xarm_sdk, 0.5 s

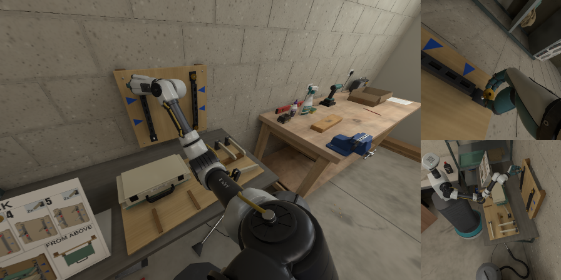R 724 -390 449, 93 -38 0, 38 93 -1, 22, tips 16 28 124, 25 64 125, 7 65 125, -10 43 56, -22 42 50. Base. Head -51 36. Camera 61 -73 632, 49 -63 -60, -78 -63 2
arm.set_servo_cartesian([724.0, -390.0, 449.4, -125.6, 89.6, -147.8])
arm.set_gripper_position(191)
arm.move_thumb(15.5, 28.1, 124.1)
arm.move_index(24.9, 64.0, 124.7)
arm.move_middle(6.8, 65.1, 125.2)
arm.move_ring(-10.0, 43.0, 55.6)
arm.move_little(-22.0, 42.0, 50.4)
base.move(0.0, 0.0, 0.0)
head.move(-51.3, 35.5)

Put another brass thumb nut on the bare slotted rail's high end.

arm.set_servo_cartesian([727.8, -392.7, 450.3, -120.7, 89.6, -142.9])
arm.set_gripper_position(59)
arm.move_thumb(18.0, 65.0, 107.1)
arm.move_index(20.9, 47.6, 118.8)
arm.move_middle(5.2, 43.2, 114.2)
arm.move_ring(-10.1, 43.2, 55.5)
arm.move_little(-21.3, 41.2, 51.1)
base.move(0.1, 0.1, 0.0)
head.move(-51.2, 35.5)
